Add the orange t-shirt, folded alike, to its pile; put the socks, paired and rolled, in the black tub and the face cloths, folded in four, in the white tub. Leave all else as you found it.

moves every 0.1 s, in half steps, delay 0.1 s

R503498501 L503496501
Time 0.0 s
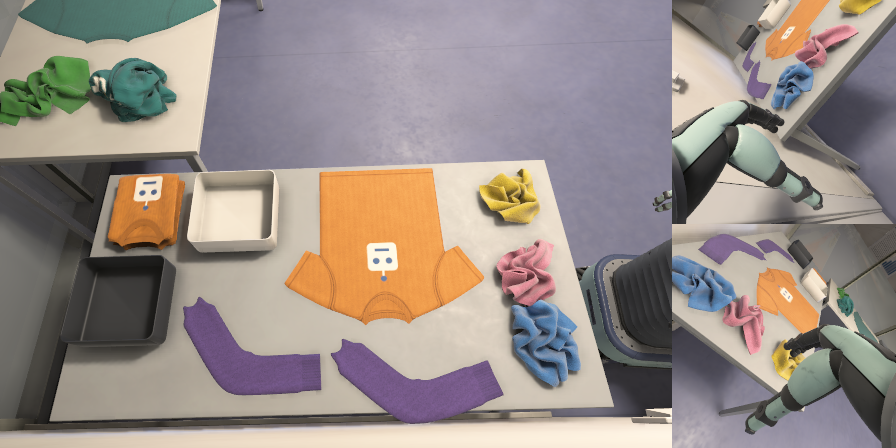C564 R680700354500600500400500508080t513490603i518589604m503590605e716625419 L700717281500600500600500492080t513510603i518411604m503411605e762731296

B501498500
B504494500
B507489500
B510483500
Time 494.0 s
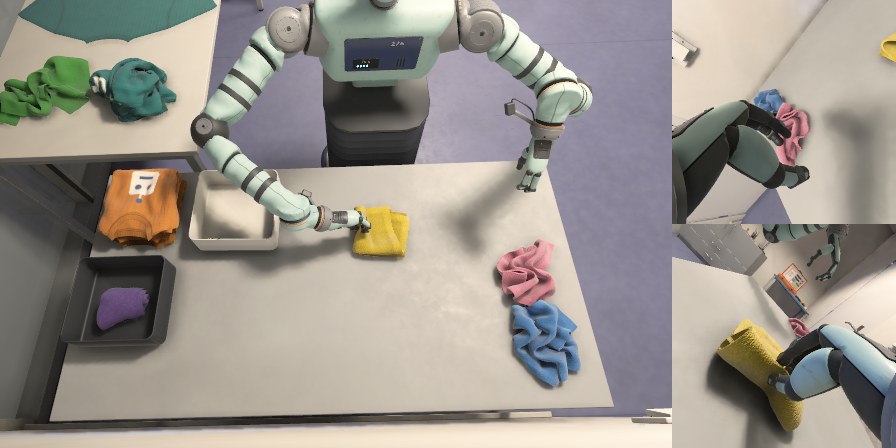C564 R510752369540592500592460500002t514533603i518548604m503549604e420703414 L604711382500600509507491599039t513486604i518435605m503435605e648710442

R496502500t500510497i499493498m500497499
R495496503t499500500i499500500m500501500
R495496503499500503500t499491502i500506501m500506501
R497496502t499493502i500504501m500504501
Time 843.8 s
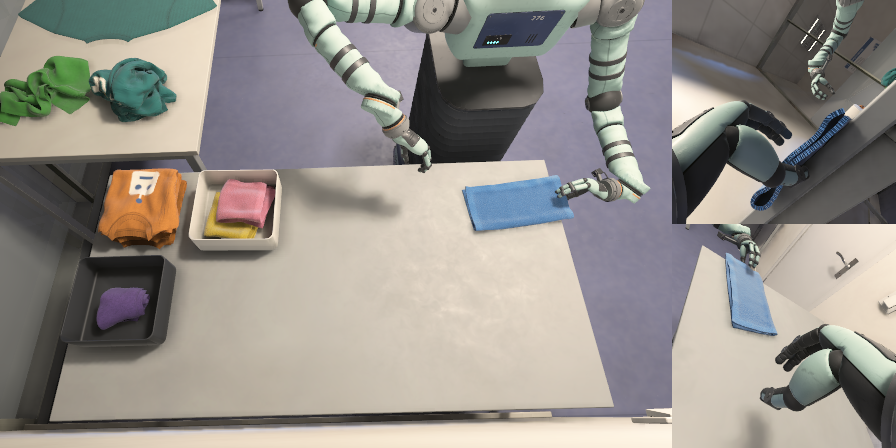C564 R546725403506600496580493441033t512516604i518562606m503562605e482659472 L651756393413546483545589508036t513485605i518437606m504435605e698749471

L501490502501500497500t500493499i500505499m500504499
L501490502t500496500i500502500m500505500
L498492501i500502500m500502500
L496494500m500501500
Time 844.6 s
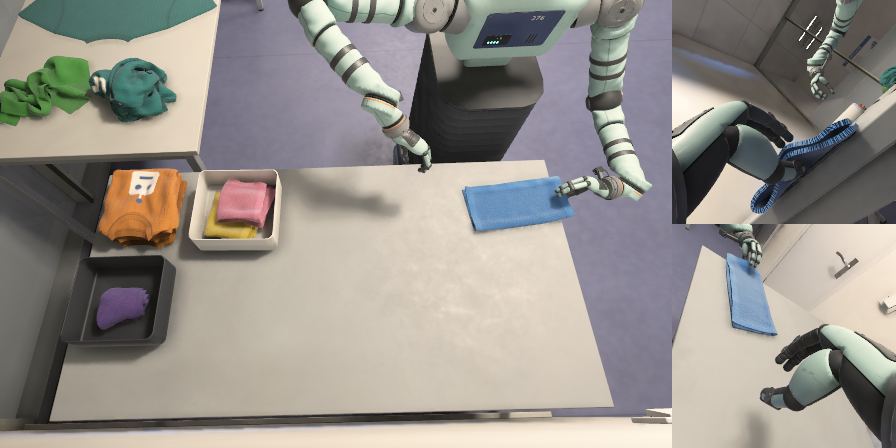C564 R546725403506600496580493441033t512516604i518562606m503562605e482659472 L649754393414549484548587509023t513477604i518443605m504440605e698749471

L491498501501500497500t500502501i500499501
L494498501t500498500i500501500m500501500
Lt500493499i500505499m500503500
L501498502t500498500i500503500m500504500
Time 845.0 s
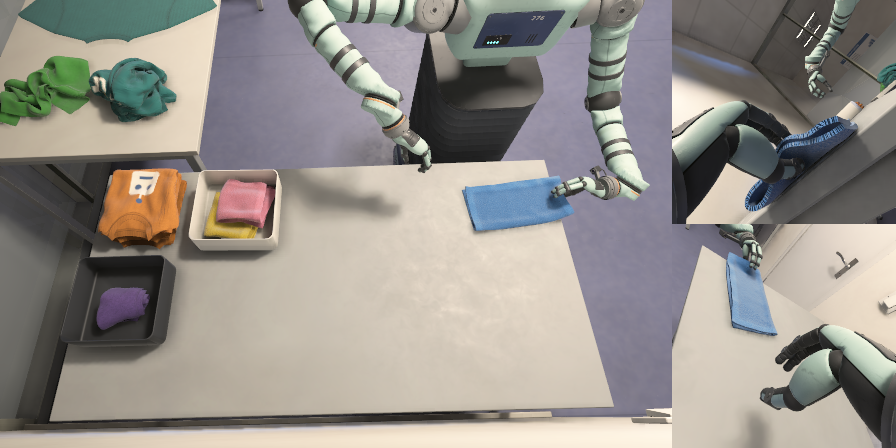C564 R546725403506600496580493441033t512516604i518562606m503562605e482659472 L647754393415550484549587509022t513477604i518443605m503441605e697749471

L503500501
L504502502t500501500m501500500
L504502502t500494499i500504499m500501500
L504502502t500497500i500504500m500504500
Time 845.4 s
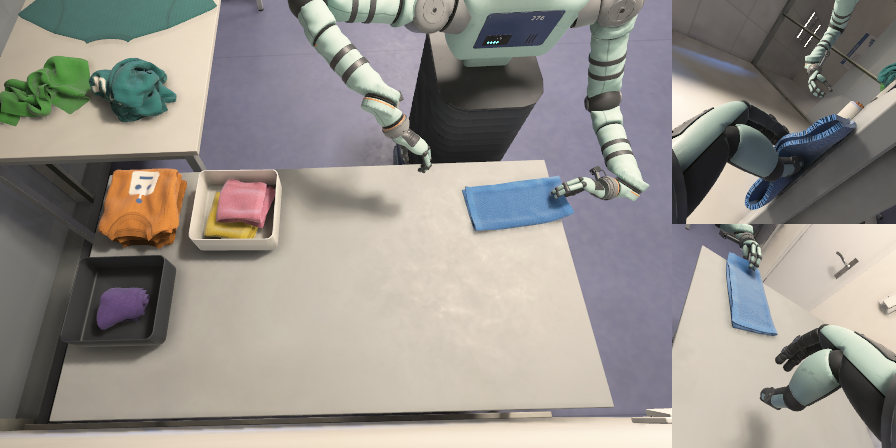C564 R546725403506600496580493441033t512516604i518562606m503562605e482659472 L647754393415550484549587509016t513474604i518446605m504444605e697749471

L504502502t500498501
Lm500504500
Lt500498500i500502500m500501500
L501498502t501490497i500507498m500503499
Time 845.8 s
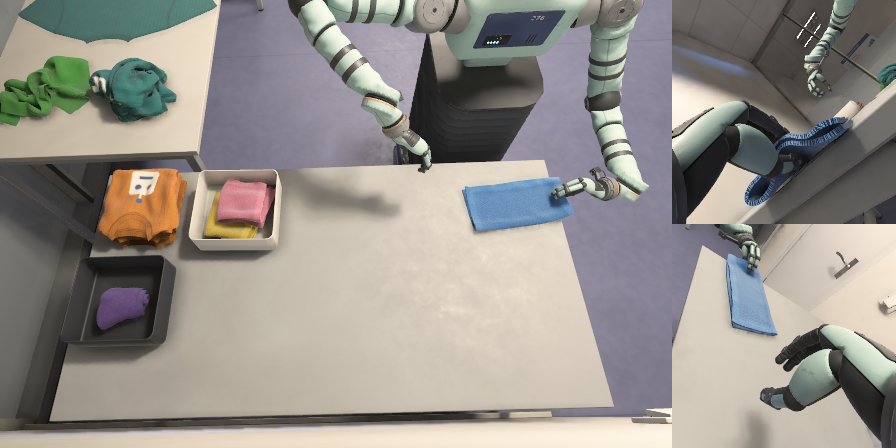C564 R546725403506600496580493441033t512516604i518562606m503562605e482659472 L648755393415550484549587509010t513472604i518450605m504448605e697749471

Lt502484494i499511496m500505498
L501498502
hold
Lt501487495i500509497
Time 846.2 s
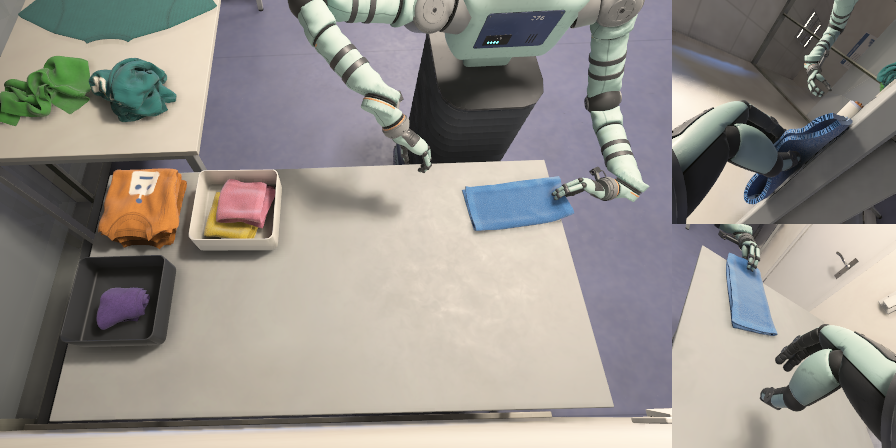C564 R546725403506600496580493441033t512516604i518562606m503562605e482659472 L648755393415550484549587509003t513468604i517453605m504452604e697749471

L501498502
hold
Lm500503499
Lt501486495
Li499509496
hold
Li499510496
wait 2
L501490502500500493500
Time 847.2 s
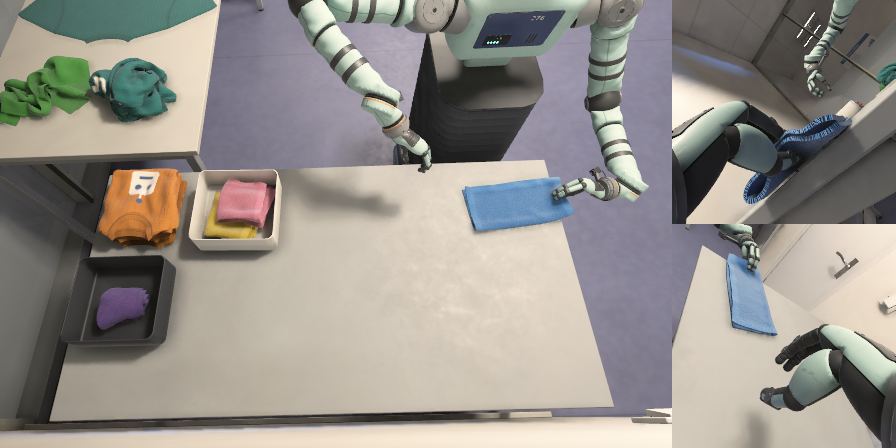C564 R546725403506600496580493441033t512516604i518562606m503562605e482659472 L648756393415550484549587509003t513468604i517452605m503452604e697749471

L498482501500500488500
L497480502502500487500
L495480503504500486500m500503499
L494480501504500486500
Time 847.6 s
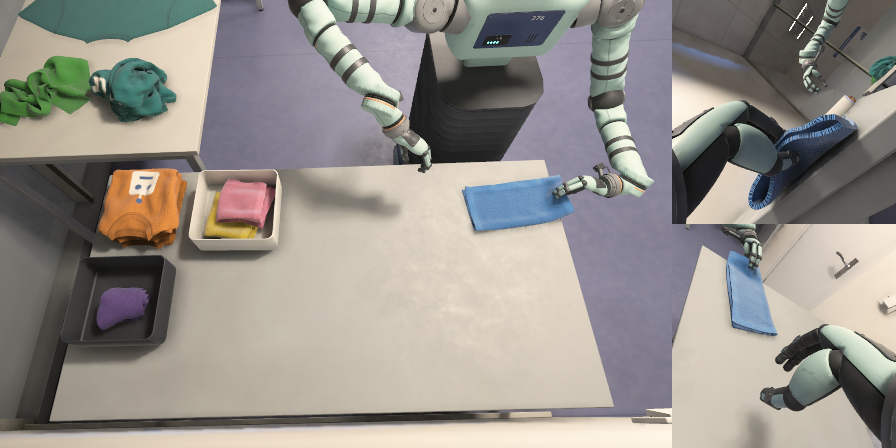C564 R546725403506600496580493441033t512516604i518562606m503562605e482659472 L647752393420558485557581511003t513468604i517453605m503452604e700748471

L496480500502500487500
L494480501502500487500
L491480501502500487500
L491480501503500485500
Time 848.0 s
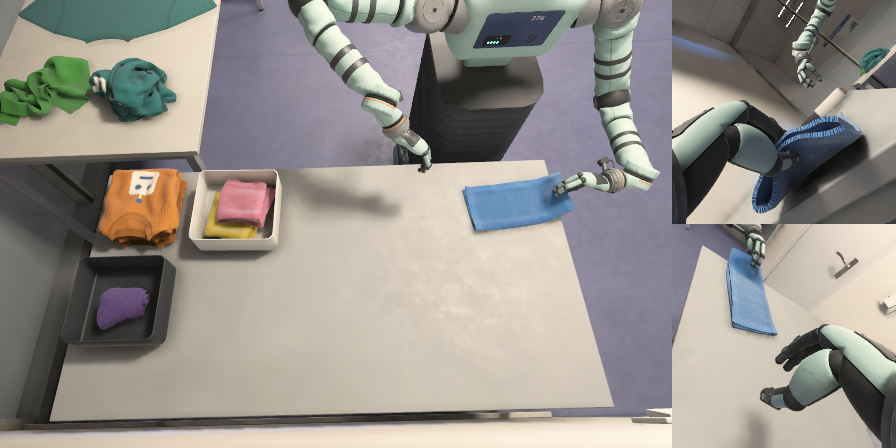C564 R546725403506600496580493441033t512516604i518562606m503562605e482659472 L646749392427567486565575512003t513468604i517453605m503452604e703746470

L491480501503500485500
L490480499502502483500
L488480500503502482500t502485494
L487480501503500482500
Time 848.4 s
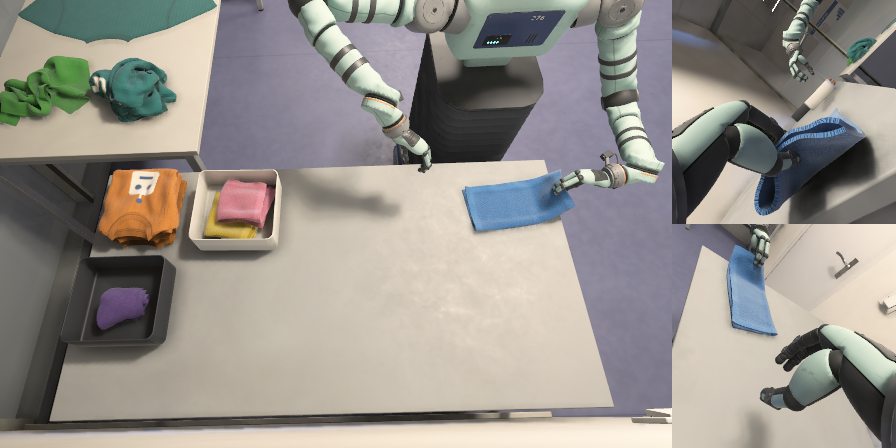C564 R546725403506600496580493441033t512516604i518562606m503562605e482659472 L643746392436576488575565513003t513468604i517453605m503452604e707743466

L487482501503500482500
L486482499504502484500
L483482498503502485500
L483484498502500483500
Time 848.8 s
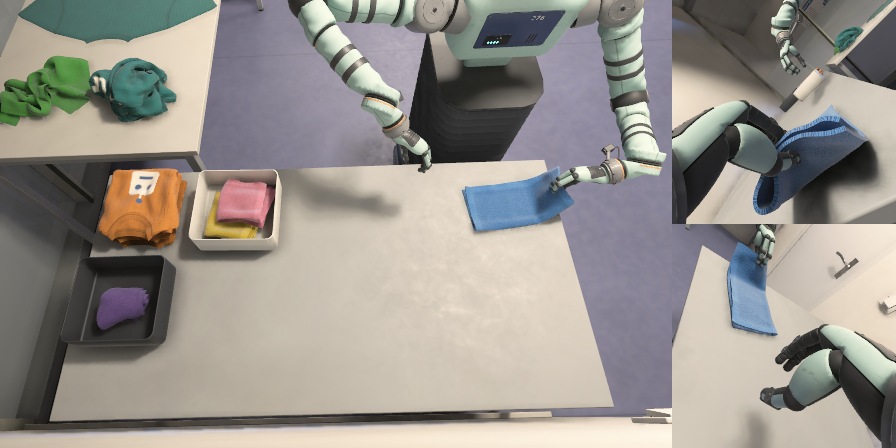C564 R546725403506600496580493441033t512516604i518562606m503562605e482659472 L640743392447584491583554514003t513468604i517453605m503452604e709739461

L484484500503500482500
L484484500503502482500
L481484499502502483500
L478486499502500483500
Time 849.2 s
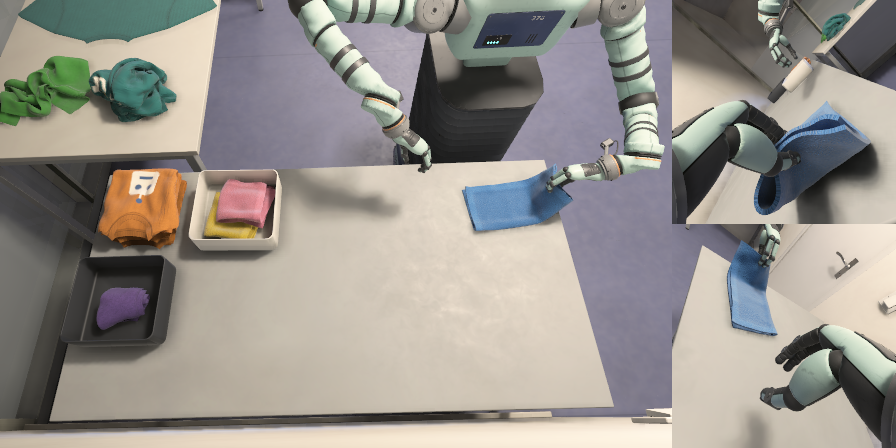C564 R546725403506600496580493441033t512516604i518562606m503562605e482659472 L637740391459591493590542515003t513468604i517453605m503452604e711734454

L478486499503500482500
L478486499503502482500
L477486500502502483500
L477488500502500483500
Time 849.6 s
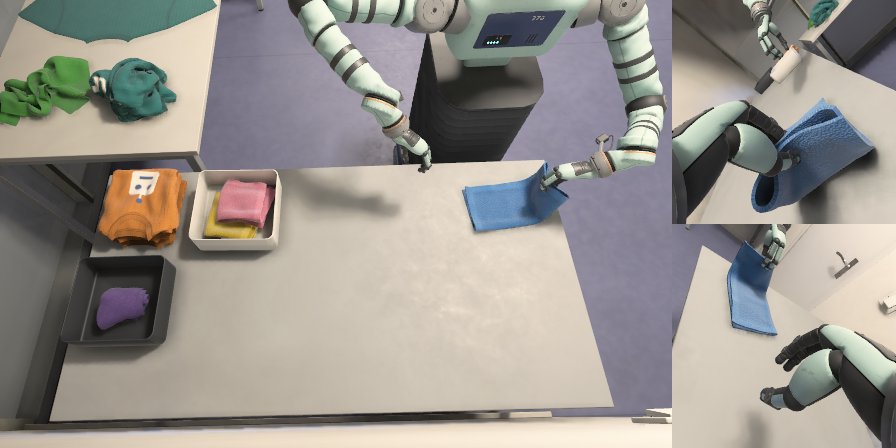C564 R546725403506600496580493441033t512516604i518562606m503562605e482659472 L632738391472596495595529515003t513468604i517453605m503452604e710729446

L476488498503500482500e481480463
L476490498503502482500
L477494500502502483500
L478496499502500483500
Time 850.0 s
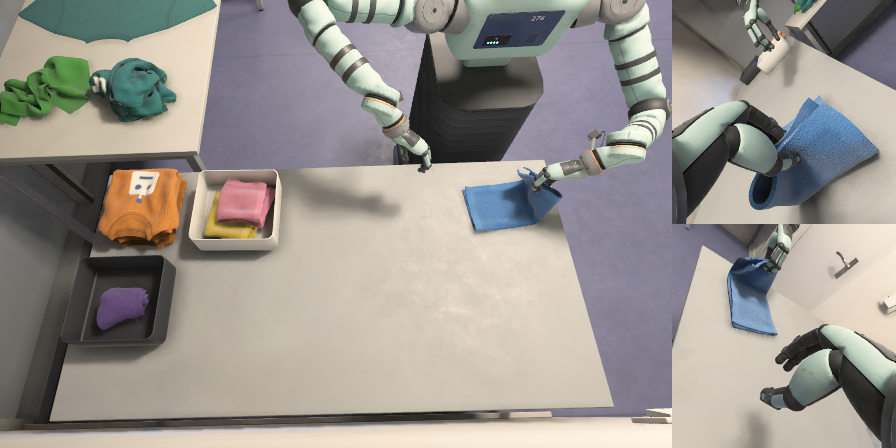C564 R546726403506600496580493441033t512516604i518562606m503562605e482659472 L627737390485599498598515515003t513468604i517453605m503452604e706724438

L478496499503500485500
L477496500503500485500
L477496500503502485500
L476498498503502485500
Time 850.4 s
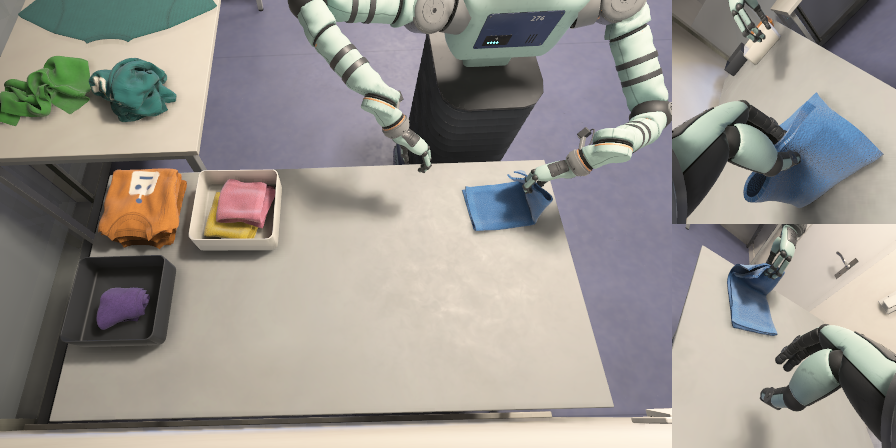C564 R546725403506600496580493441033t512516604i518562606m503562605e482659472 L622737389496600500599504515003t513468604i517453605m503453604e702720433

L476498498500500484500
L477498500500500484500
R501496502 L477498500503502485500
L478498499503502485500
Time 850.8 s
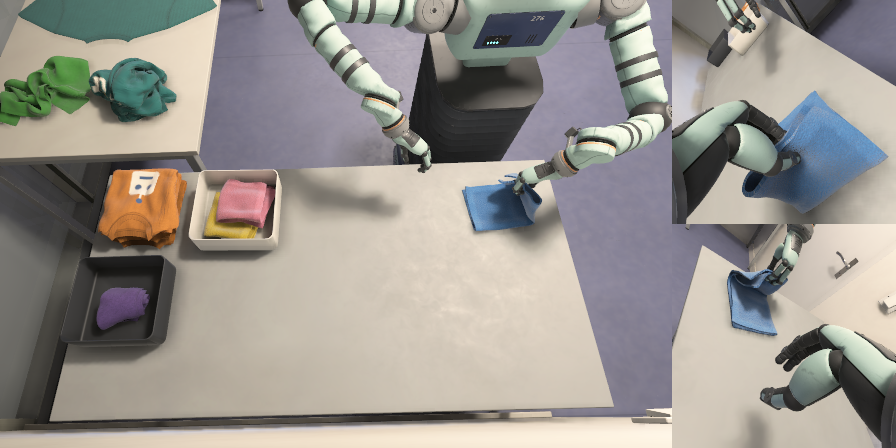C564 R546725403506600496580493441033t512516604i518562606m503562605e482659472 L617737388510599501599490514003t513468604i517453605m503453604e694713425

L478498499503500485500
L478498499501500486500
L479500500499500487500
L481504499501500486500
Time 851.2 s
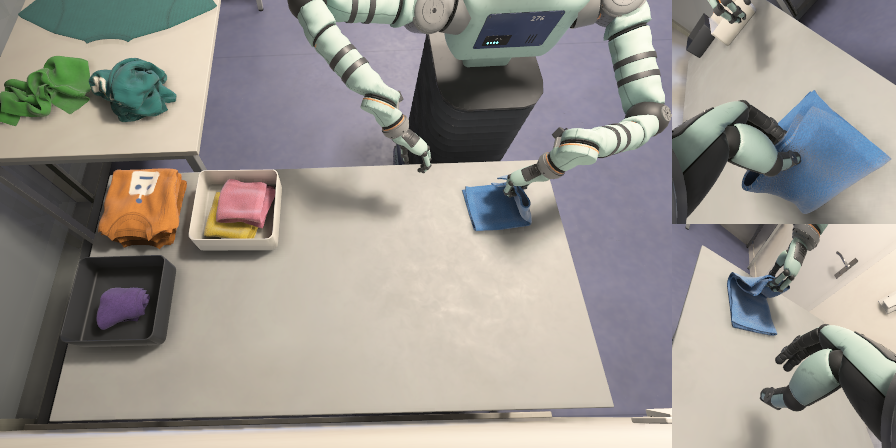C564 R546725403506600496580493441033t512516604i518562606m503562605e482659472 L612738388521598503597478513003t513468604i517453605m503453604e687709421

L481506499502500487500
L481508499502500487500
L481510499501500486500
L481510499502500487500
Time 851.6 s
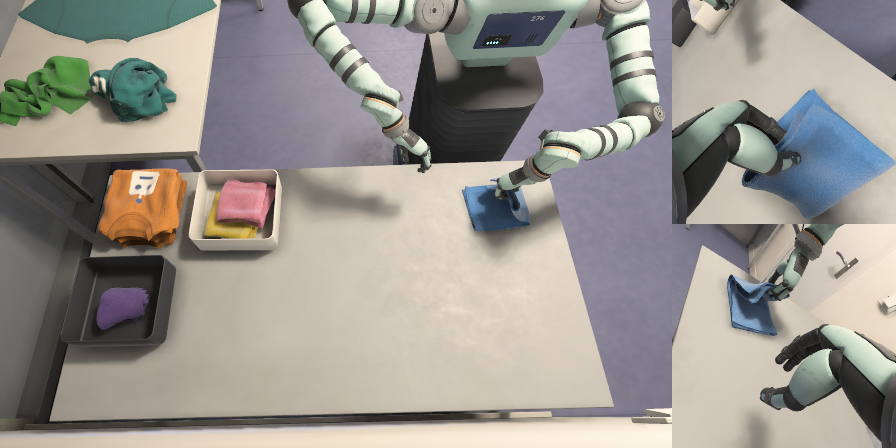C564 R546725403506600496580493441033t512516604i518562606m503562605e482659472 L608740387531595504594469513003t513468604i517454604m503453604e682706418

L481510499500500488500
L489506501
hold
L502496503500500500500
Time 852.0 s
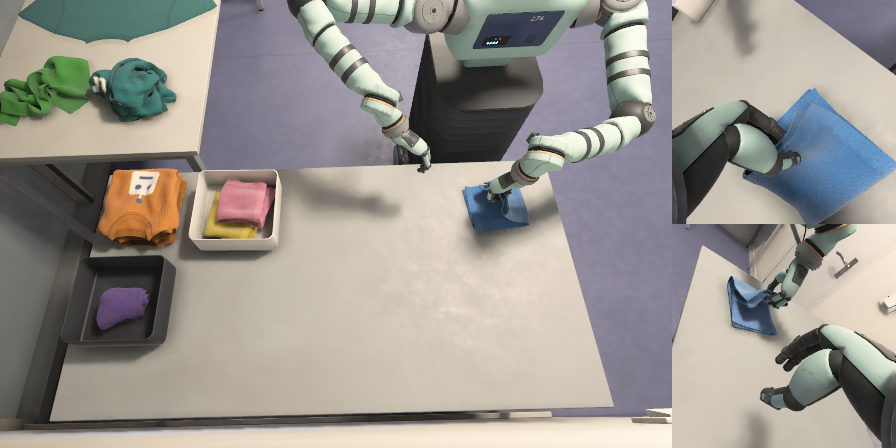C564 R546725403506600496580493441033t512516604i518562606m503562605e482659472 L605742387537593505592463513003t513468604i517454604m503453604e675704417

L501496502
hold
hold
hold
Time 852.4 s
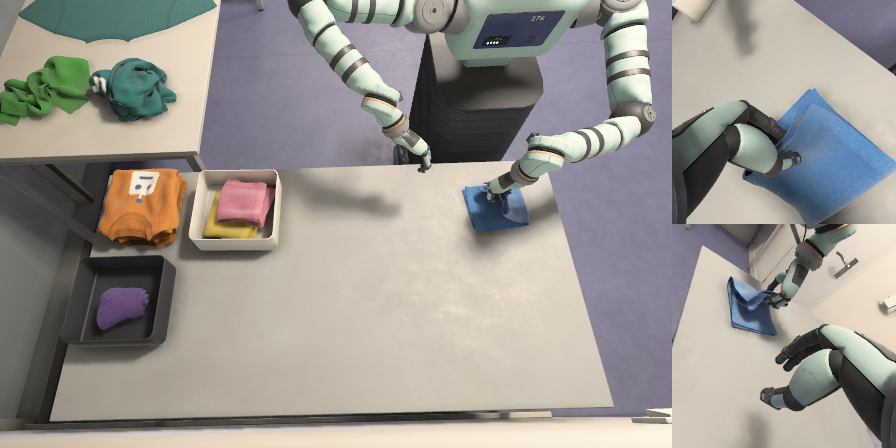C564 R546725403506600496580493441033t512516604i518562606m503562605e482659472 L605742387537593505592462513003t513468604i517454604m503453604e675704417

hold
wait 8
L494504501501500495500
L484512500501500490500
L480514498500500488500
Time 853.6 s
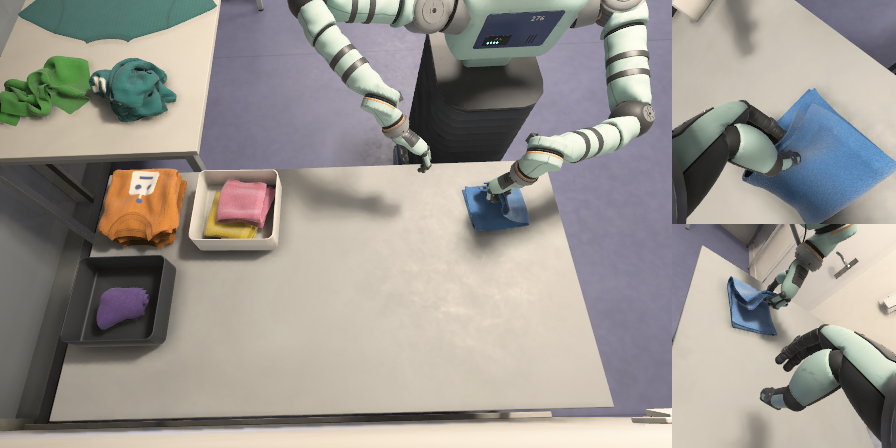C564 R546725403506600496580493441033t512516604i518562606m503562605e482659472 L604743387540592506591460512003t513468604i517454604m503453604e671704417

L481514499500500488500
L482512501500500488500
L485512502500500488500
L488512500501500490500
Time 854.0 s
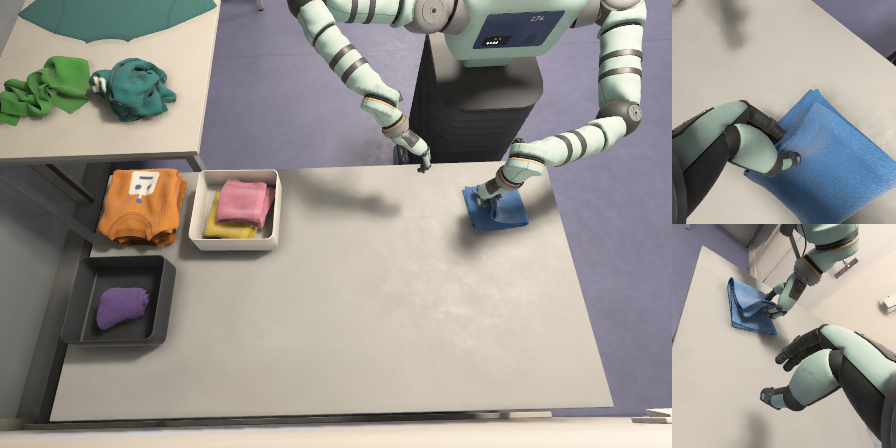C564 R546725403506600496580493441033t512516604i518562606m503562605e482659472 L600746386547588506587453512003t513468604i517454604m503453604e665702417

L488510500501500490500
L489510501501500490500
L489510501500500493500
L491508501500500493500
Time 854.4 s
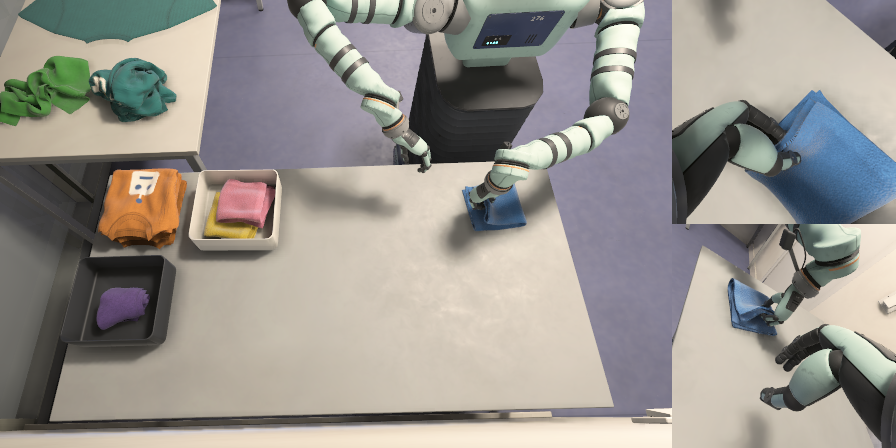C564 R546725403506600496580493441033t512516604i518562606m503562605e482659472 L597750386555583508583445511003t513468604i517454604m503453604e656701418

L491508501499500491500
L491510501499500491500
L494508501500500493500
hold
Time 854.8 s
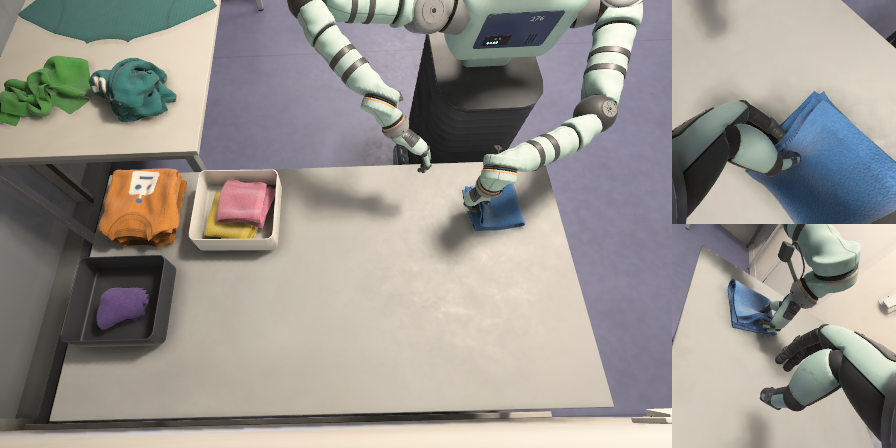C564 R546725403506600496580493441033t512516604i518562606m503562605e482659472 L595752385559580508579440511003t513468604i517454604m503453604e651700419

L502498503499500498500
hold
hold
L497498502
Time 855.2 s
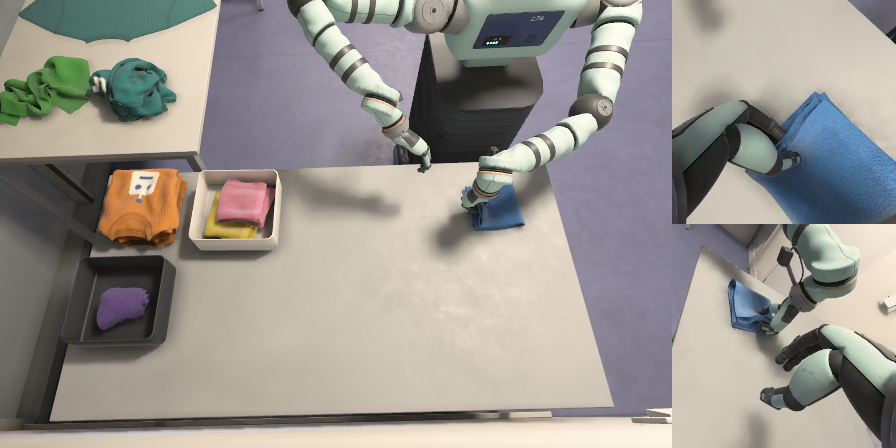C564 R546725403506600496580493441033t512516604i518562606m503562605e482659472 L595753385561579508578438511003t513468604i517454604m503453604e649700419

L494500501
L493500500
L494498501
L497498502
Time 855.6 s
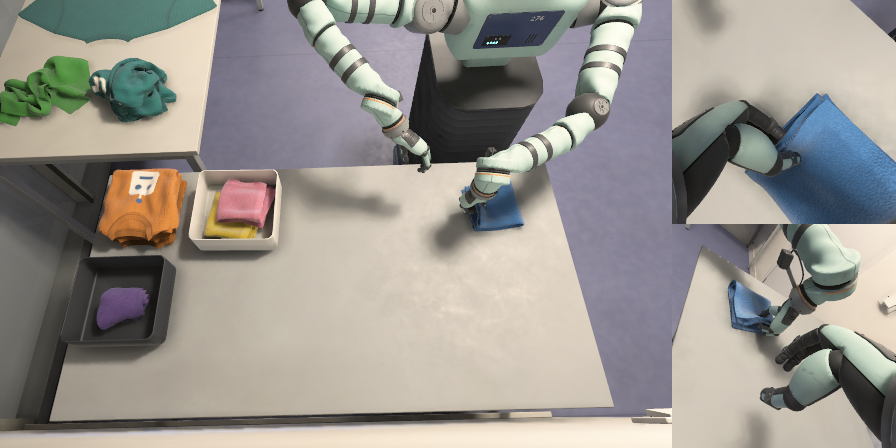C564 R546725403506600496580493441033t512516604i518562606m503562605e482659472 L593754385561579508578438511003t513468604i517454604m503453604e646700420

hold
Lt501489496i501506498m500501500
L504494502t500498499i501500500m500498501
L506492503t500506500i501493500m500494501
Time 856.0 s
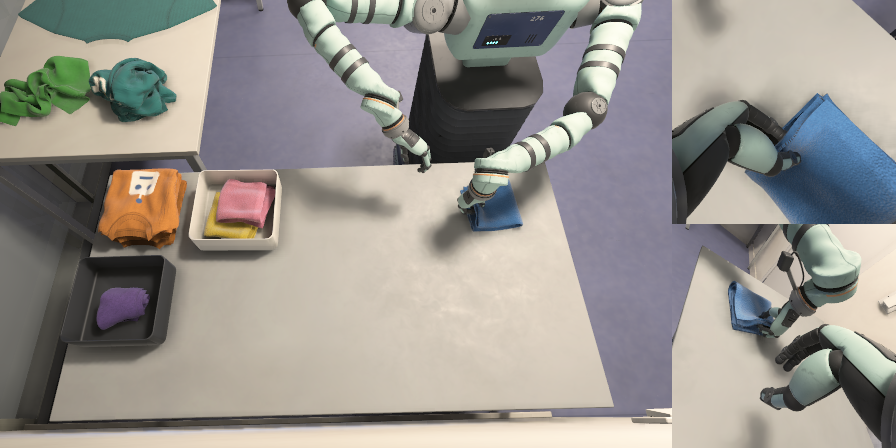C564 R546725403506600496580493441033t512516604i518562606m503562605e482659472 L592754385561579508578438511003t513469604i517453605m503452604e646700420

L509490504t500504500i500495500m500496501
L510490506t500510501i500490501m500492501
L512490505t500505501i500496501m500497501
L511490503t500508500i500493500m500493500
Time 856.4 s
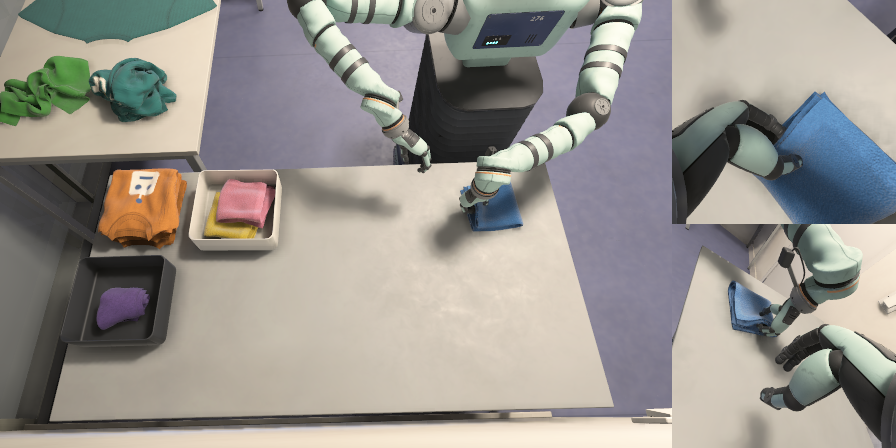C564 R546725403506600496580493441033t512516604i518562606m503562605e482659472 L594752385561579508578438511017t513475605i518446605m503446605e649700419

L508492502t500501500i500499500m500499500
L506492503t500506500i500494500m500494500
Lt500501500i500499500m500498500
L501494502501500502500t500507500i500493500m500493500
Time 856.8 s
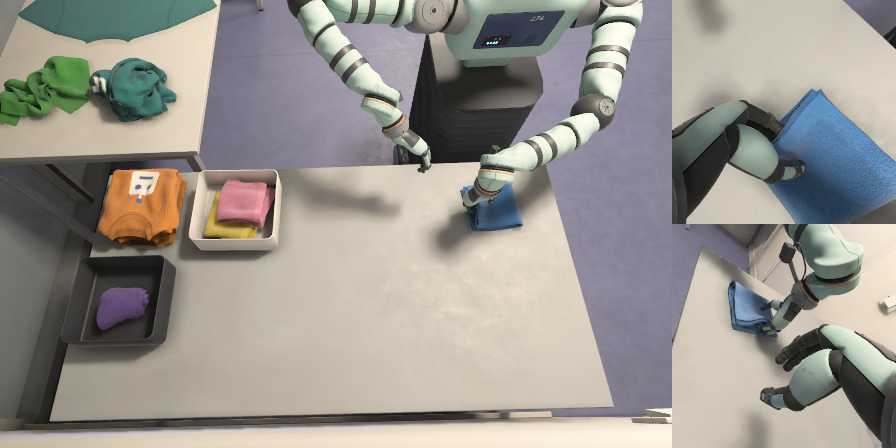C564 R546725403506600496580493441033t512516604i518562606m503562605e482659472 L595751385561579508578438511027t513480605i518441605m503441605e650700419

L497494502500500504500t500501500i500499500m500499500
L489496501t500506500i500494500m500494500
L484496500500500504500t500501500i500499500m500499500
L479496500499500505500t500505500i500495500m500495500
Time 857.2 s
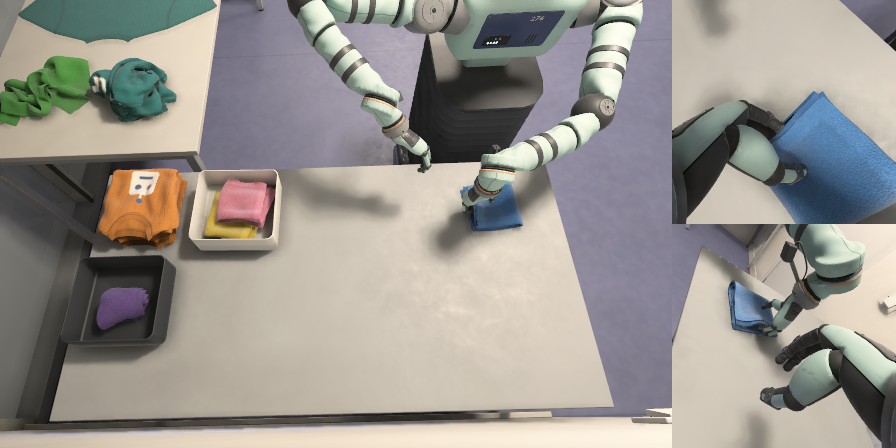C564 R546725403506600496580493441033t512516604i518562606m503562605e482659472 L593751385559580508579440511035t513484605i518437605m503436606e648699419

L479496500499500505500t500501500i500499500m500499500
L481496499499502505500t500504500i500497500m500497500
L484494500499500505500i500498500
L488490500498500508500e496490498
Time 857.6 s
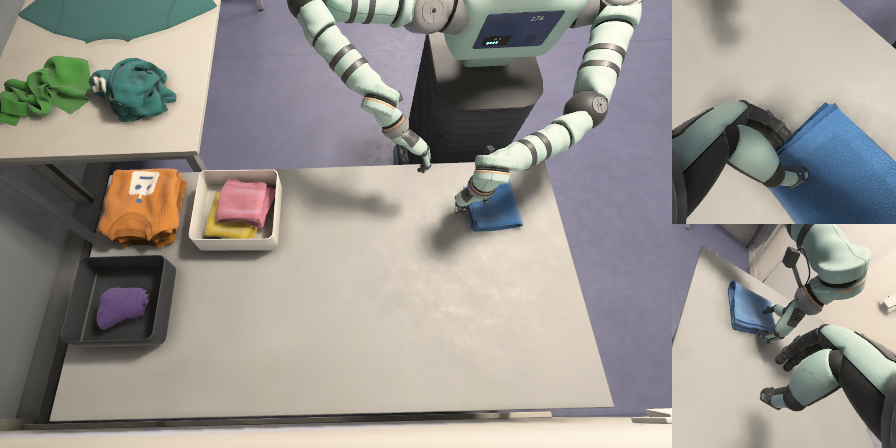C564 R546725403506600496580493441033t512516604i518562606m503562605e482659472 L588751384556582508582443511041t512487605i518434605m503434606e644698420

L491486501497500511500e508490493
L494482501498500513500e512494493
L497476502498500513500
L498474504498500513500
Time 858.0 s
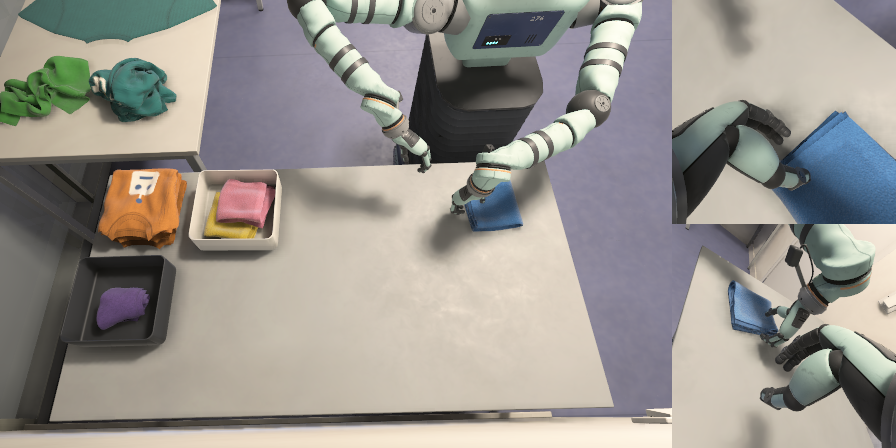C564 R546725403506600496580493441033t512516604i518562606m503562605e482659472 L586749384550586507585449512044t512489605i518433605m503433606e647697419

L499474503500498512500
L504472502499494510500
L509470504497490511500t500499500i500501500
L516468507497488511500
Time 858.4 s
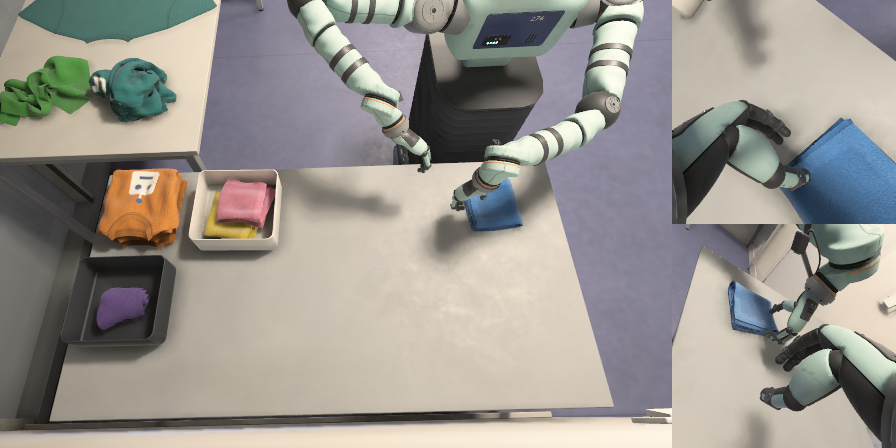C564 R546725403506600496580493441033t512516604i518562606m503562605e482659472 L585744384543590506589457514044t512489605i518433605m503433606e652696417

L521466509498486508500m500501500
L524464509498486508500
L527464510498486508500t500499500i500501500
L532464512498486508500
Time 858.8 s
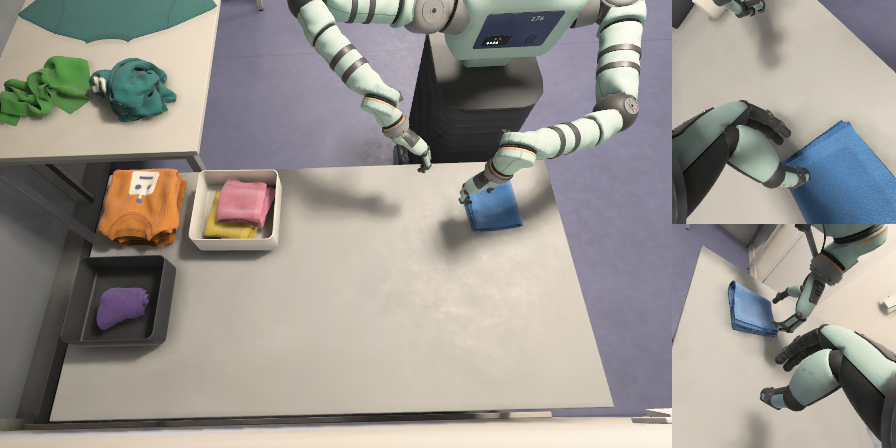C564 R546725403506600496580493441033t512516604i518562606m503562605e482659472 L589736386534594508590465525042t513488605i518433605m503433606e664695415

L535464512498486508500m500501500
L535466512498486508500
L535468512500488507500i500501500
L536472511501488509500
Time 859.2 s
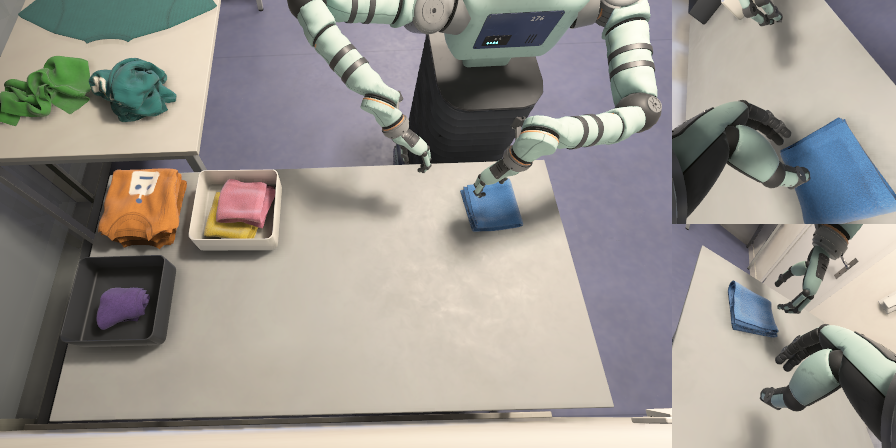C564 R546725403506600496580493441033t512516604i518562606m503562605e482659472 L596729388527596509589471536041t513488605i518434605m503434606e675694414

L536476511498486508500t500499500m500501500
L534480511497484506500
L534482511497484506500i500501500
L536482511496484505500
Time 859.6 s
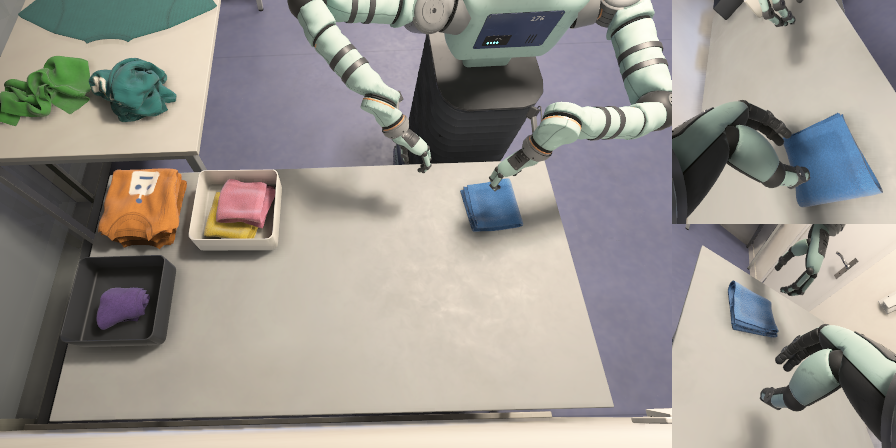C564 R546725403506600496580493441033t512516604i518562606m503562605e482659472 L603725390520597510586477546039t513487605i518435605m503435606e685693415

L538482510496484505500
L540484509496484505500
L541486511498484504500t500499500
L541486511498484504500
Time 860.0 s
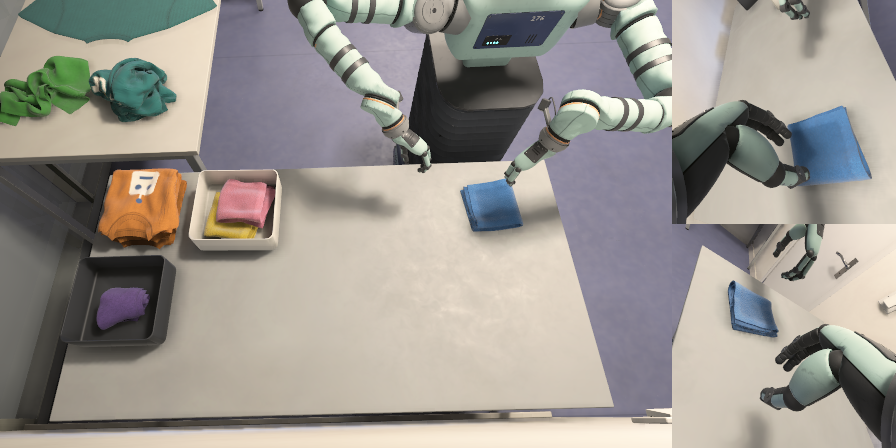C564 R546725403506600496580493441033t512516604i518562606m503562605e482659472 L611722392515598509580483557039t513487605i518435605m503435606e695692417

L543484510495484503500m500501500e538500515
L544484509495484503500
L545486511496484505500
L547488510496484505500
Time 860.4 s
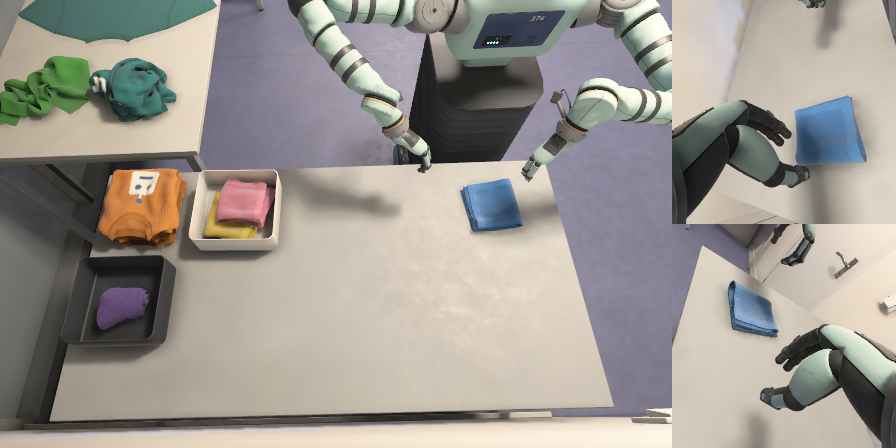C564 R546725403506600496580493441033t512516604i518562606m503562605e482659472 L621719394511599507573487567038t513486605i518435605m503436606e705691421

L549488509496484505500t500499500i500501500
L550488511496484505500
L551490512498484504500
L553492511498484504500
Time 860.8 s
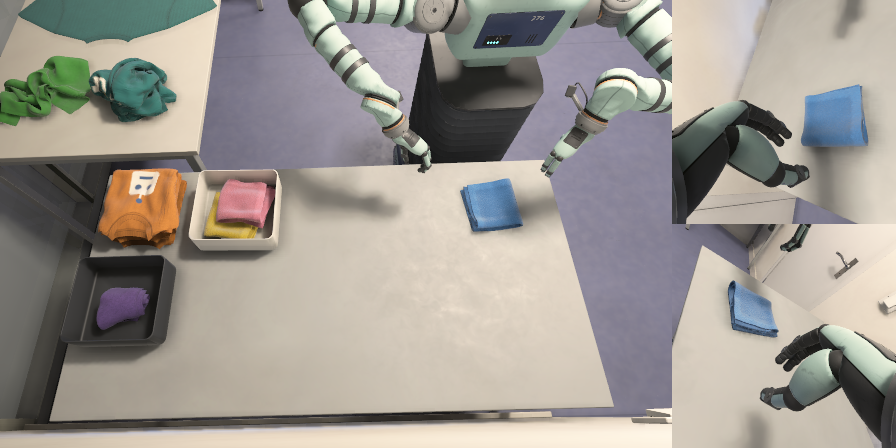C564 R546725403506600496580493441033t512516604i518562606m503562605e482659472 L631717395506600505565492576037t513485605i518436605m503436606e715689427

L553492511496484505500
L554492510496484505500
L557494511496484505500m500501500
L557494511495484503500e544500544
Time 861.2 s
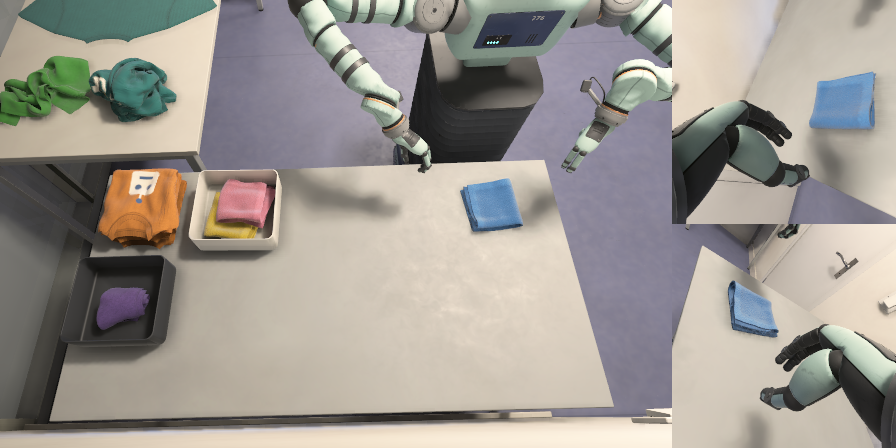C564 R546725403506600496580493441033t512516604i518562606m503562605e482659472 L642716397502600502555497584037t513485605i518436605m503436606e726687436

L553496509497486502500
L532498507499492503500
hold
L501496502
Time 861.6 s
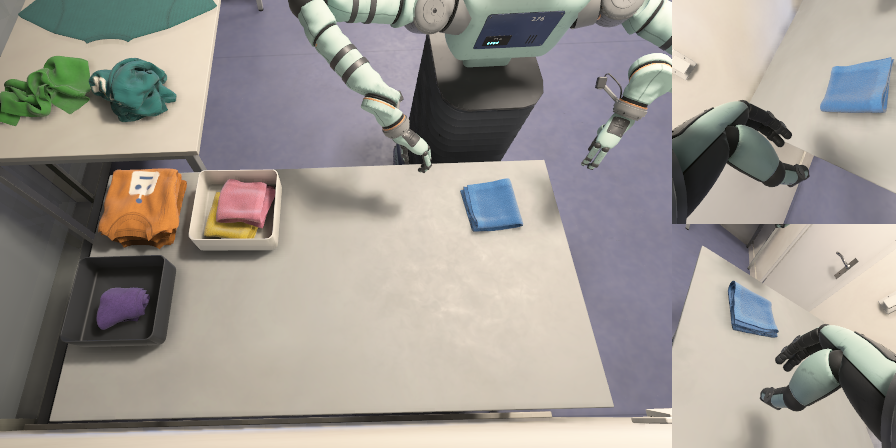C564 R546725403506600496580493441033t512516604i518562606m503562605e482659472 L651716399500600500548500588036t513485605i518436605m503437605e732687442

hold
R504498502
R522500499501506502500 L501498502
R541502495501512502500
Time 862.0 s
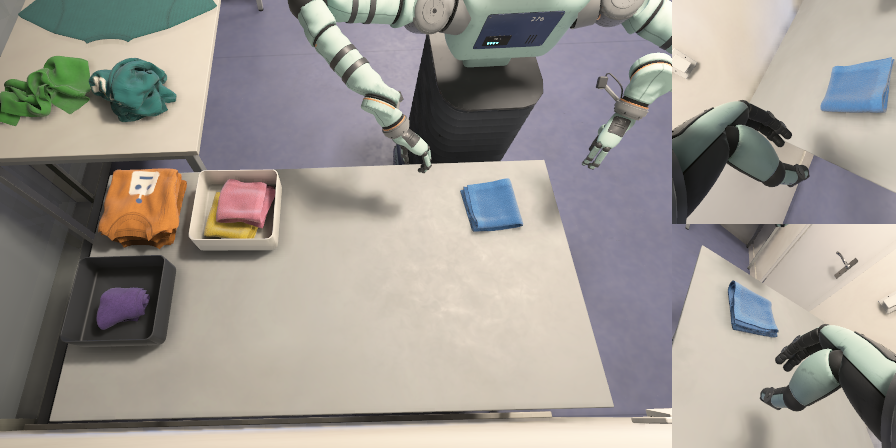C564 R546726403506600496580493441033t512516604i518562606m503562605e482659472 L651715399500600500548500588036t513485605i518436605m503437605e732687442

R548502491500514500500
R550504490500514500500
R548506491500516500500
R547506494500516500500
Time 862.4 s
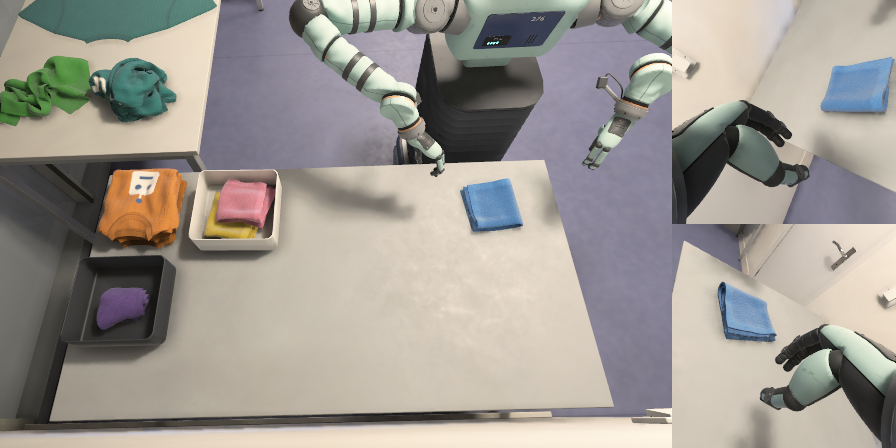C564 R557727400504600496573494432033t512516604i518562606m503562605e483669461 L651716398500600500548500588036t513485605i518436605m503437605e732687442

R545506495501516502500
R544506493500516500500
R544508493500514500500
R543510494500514500500
